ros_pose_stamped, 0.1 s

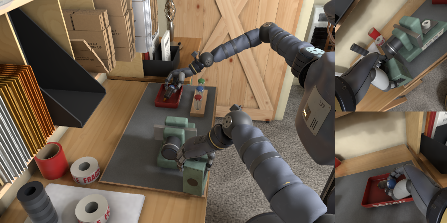R 597 -410 54, 39 66 -64, 86 -50 0, 24, tips 16 27 124, 24 67 125, 7 66 126, -10 42 56, -22 42 51. L 491 137 126, 0 0 -100, -95 31 0, 53, tips 15 -14 124, 20 -82 125, 4 -82 125, -13 -82 121, -28 -81 109. Base. Camera 520 702 751, 7 -80 -60, -100 -6 -4
right_pose: {position: {x: 0.5969, y: -0.4097, z: 0.0539}, orientation: {x: -0.785, y: -0.451, z: -0.368, w: 0.212}}
right_gripper: {position: 0.0241}
right_thumb: {thumb_x: 0.0161, thumb_y: 0.0272, thumb_z: 0.1241}
right_index: {index_x: 0.0241, index_y: 0.0668, index_z: 0.1250}
right_middle: {middle_x: 0.0066, middle_y: 0.0657, middle_z: 0.1255}
right_ring: {ring_x: -0.0103, ring_y: 0.0425, ring_z: 0.0562}
right_little: {little_x: -0.0219, little_y: 0.0416, little_z: 0.0513}
left_pose: {position: {x: 0.4908, y: 0.1366, z: 0.1260}, orientation: {x: 0.586, y: -0.811, z: -0.001, w: 0.001}}
left_gripper: {position: 0.0531}
left_thumb: {thumb_x: 0.0148, thumb_y: -0.0137, thumb_z: 0.1244}
left_index: {index_x: 0.0205, index_y: -0.0817, index_z: 0.1253}
left_middle: {middle_x: 0.0039, middle_y: -0.0820, middle_z: 0.1254}
left_ring: {ring_x: -0.0131, ring_y: -0.0821, ring_z: 0.1215}
left_little: {little_x: -0.0278, little_y: -0.0812, little_z: 0.1092}
base: {forward: 0.0000, left: 0.0000, turn_left: 0.000}

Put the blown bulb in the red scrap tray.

right_pose: {position: {x: 0.5970, y: -0.4098, z: 0.0526}, orientation: {x: -0.786, y: -0.452, z: -0.366, w: 0.212}}
right_gripper: {position: 0.0091}
right_thumb: {thumb_x: 0.0171, thumb_y: 0.0392, thumb_z: 0.1212}
right_index: {index_x: 0.0231, index_y: 0.0598, index_z: 0.1240}
right_middle: {middle_x: 0.0066, middle_y: 0.0597, middle_z: 0.1235}
right_ring: {ring_x: -0.0107, ring_y: 0.0429, ring_z: 0.0561}
right_little: {little_x: -0.0214, little_y: 0.0410, little_z: 0.0520}
left_pose: {position: {x: 0.4909, y: 0.1367, z: 0.1265}, orientation: {x: 0.586, y: -0.811, z: -0.001, w: 0.001}}
left_gripper: {position: 0.0382}
left_thumb: {thumb_x: 0.0173, thumb_y: -0.0688, thumb_z: 0.1005}
left_index: {index_x: 0.0207, index_y: -0.0487, index_z: 0.1172}
left_middle: {middle_x: 0.0039, middle_y: -0.0632, middle_z: 0.1213}
left_ring: {ring_x: -0.0120, ring_y: -0.0740, ring_z: 0.1205}
left_little: {little_x: -0.0261, little_y: -0.0779, little_z: 0.1094}
base: {forward: -0.0002, left: 0.0000, turn_left: 0.000}
